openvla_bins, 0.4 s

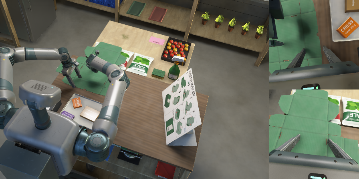R -247 -132 2017, 9 21 97, 95 29 -15, 126. L -409 -58 1934, 18 64 74, -32 75 -57, 81. Base. Camera 1529, 7 -62 -78

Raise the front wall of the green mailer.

127 136 137 128 129 129 251 128 128 128 128 128 128 161 128 128 128
